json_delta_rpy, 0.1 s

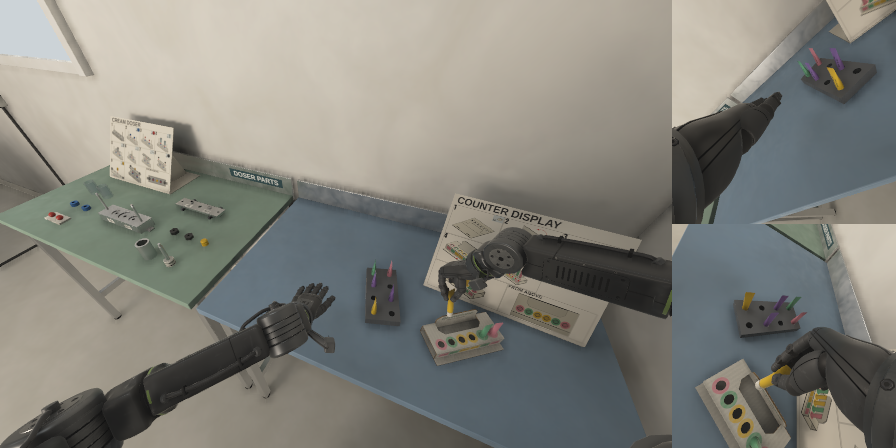R 437 -373 146, -24 -4 -97, 90 35 -24, 1, tips 13 31 104, 20 43 105, 5 46 105, -8 34 48, -18 34 44. L 463 -41 114, 8 -3 -100, -90 43 -9, 25, tips 46 -87 62, 23 -121 81, 4 -129 86, -15 -122 82, -33 -103 71. Base. Camera 136 -21 691, 74 -17 -65, -22 -98 0

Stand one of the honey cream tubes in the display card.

{"right": {"position": {"x": -11.1, "y": -12.5, "z": -9.8}, "rotation": {"roll": -0.4, "pitch": 1.3, "yaw": -4.8}, "grip": 0.00}}
